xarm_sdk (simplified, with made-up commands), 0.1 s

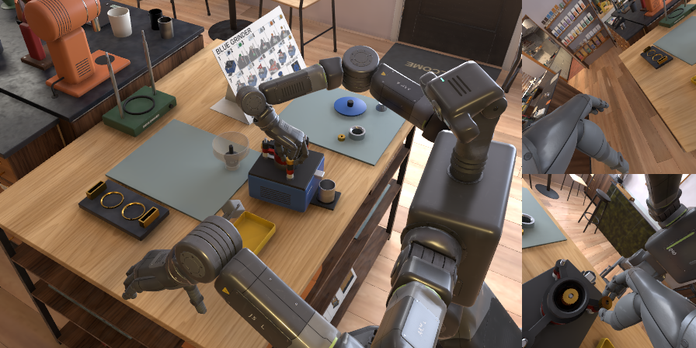R 455 -153 189, -1 0 -100, -97 -24 1, 20, tips 15 29 125, 24 63 125, 6 64 125, -10 43 56, -22 41 51. L 399 488 408, 0 0 -100, -100 0 0, 96, tips 15 12 123, 21 -106 124, 4 -106 125, -13 -107 122, -28 -104 102. Base. Camera 27 858 1142, 34 -65 -68, -90 -44 -2
right.set_servo_cartesian([454.6, -152.7, 189.1, 179.6, 0.2, -76.3])
right.set_gripper_position(176)
right.move_thumb(15.3, 28.6, 124.5)
right.move_index(23.8, 63.0, 124.5)
right.move_middle(6.3, 63.8, 125.2)
right.move_ring(-10.3, 43.1, 55.7)
right.move_little(-21.7, 41.5, 50.9)
left.set_servo_cartesian([398.5, 487.6, 408.2, -179.9, 0.0, -90.0])
left.set_gripper_position(850)
left.move_thumb(15.0, 12.0, 123.1)
left.move_index(21.1, -105.6, 124.2)
left.move_middle(4.0, -106.2, 125.3)
left.move_ring(-12.6, -106.9, 121.5)
left.move_little(-28.2, -104.4, 102.2)
base.move(0.0, 0.0, 0.0)

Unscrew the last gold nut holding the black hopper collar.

right.set_servo_cartesian([454.7, -153.4, 189.1, 180.0, 0.0, -104.0])
right.set_gripper_position(202)
right.move_thumb(15.4, 27.2, 124.5)
right.move_index(23.8, 65.6, 124.6)
right.move_middle(6.3, 66.2, 125.2)
right.move_ring(-10.1, 42.6, 55.8)
right.move_little(-21.3, 41.4, 50.9)
left.set_servo_cartesian([398.5, 487.6, 408.1, -179.9, 0.1, -90.0])
